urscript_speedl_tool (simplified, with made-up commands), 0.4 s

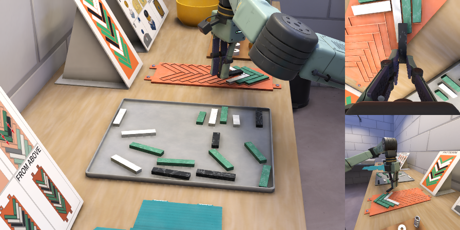R 130 531 1274, -8 99 6, 51 10 -85, 14. Base. Camera 586, 0 46 89, 100 -1 0

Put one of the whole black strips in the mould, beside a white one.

speedl(in_tool([0.034, -0.049, 0.030, 0.03, -0.02, -0.21]), a=5)
rq_move(254)
set_base([0.000, 0.000, 0.000])
